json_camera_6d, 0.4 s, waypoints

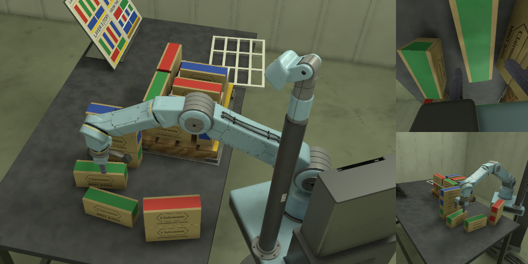R -317 125 1612, -2 70 71, 5 -71 70, 72. Base. Camera 2072, 3 -70 -71
{"arm": {"position": [-0.317, 0.125, 1.612], "rotation": [-0.998, -0.052, 0.023, 0.053, -0.713, 0.699], "gripper": 0.072}, "base": [0.000, 0.000, 0.000]}

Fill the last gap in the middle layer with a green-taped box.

{"arm": {"position": [-0.318, 0.154, 1.644], "rotation": [-0.998, -0.057, 0.030, 0.062, -0.712, 0.699], "gripper": 0.072}, "base": [0.000, 0.000, 0.000]}
